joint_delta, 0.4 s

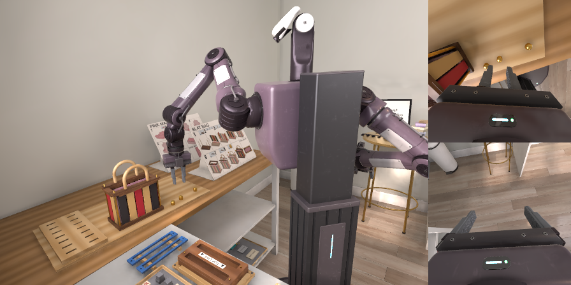R joints -49 31 12 126 25 -60 51, 323 -478 -6, 40 -55 -73, -81 -59 0, 110. L joints 127 -4 121 133 45 10 -21, 264 430 99, 0 0 -100, 22 -98 0, 30. Torso joints 663. Base. Camera -743 419 542, 95 -14 -27, -16 -98 -6

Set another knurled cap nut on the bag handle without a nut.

R499500499500502501500500 L439541551470479434518500 B500500500
